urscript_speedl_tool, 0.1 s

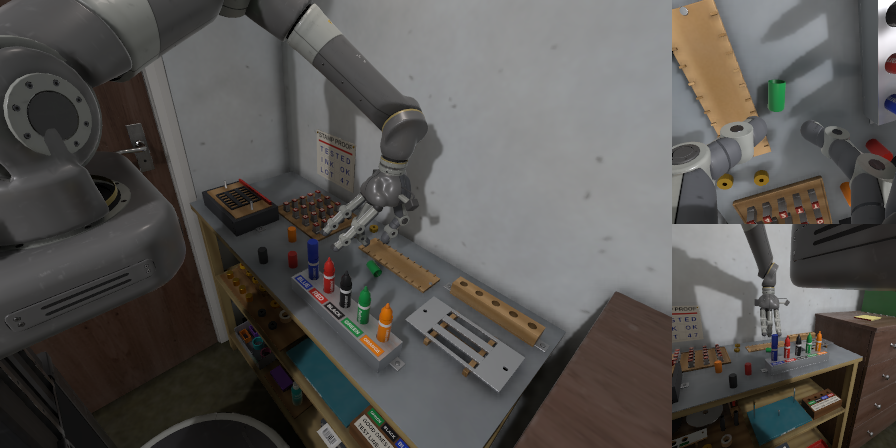R 108 473 657, -11 99 -5, -92 -12 -38, 32, tips 0 -29 176, 30 122 159, 0 27 178, -30 125 157. Base. Camera 584, 1 55 83, 100 -2 0

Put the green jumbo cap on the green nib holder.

speedl(in_tool([0.001, -0.013, 0.132, 0.00, 0.00, 0.00]), a=5)
rq_move(201)
set_thumb([0.000, 0.000, 0.000])
set_index([0.000, 0.000, 0.000])
set_middle([0.000, 0.000, 0.000])
set_ring([0.000, 0.000, 0.000])
set_base([0.000, 0.000, 0.00])
